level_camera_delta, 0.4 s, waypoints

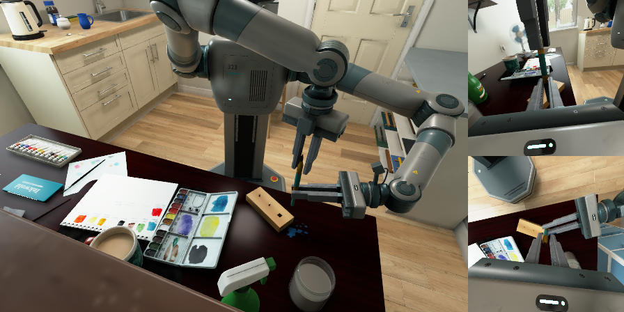R 178 411 450, 0 100 0, 76 0 -65, 21. L 180 508 449, -96 18 20, 20 -1 98, 13. Base. Camera 610, 1 64 76, 100 -1 0

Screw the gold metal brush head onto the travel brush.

R501500503500547500485 L500500500500500500487
